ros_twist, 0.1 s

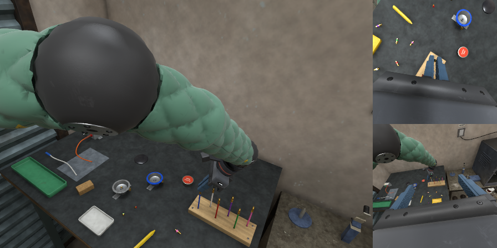R 636 -122 560, 53 78 -34, 83 -55 5, 110. L 790 338 142, -48 15 -86, 29 96 0, 7. Camera 648 -154 727, 12 83 -54, 99 -11 6

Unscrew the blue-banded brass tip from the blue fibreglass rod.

right_twist: {linear: {x: 0.000, y: 0.003, z: 0.000}, angular: {x: 0.00, y: 0.00, z: 0.00}}
right_gripper: {position: 0.110}
left_twist: {linear: {x: -0.001, y: 0.007, z: -0.001}, angular: {x: -0.04, y: 0.01, z: 2.17}}
left_gripper: {position: 0.000}
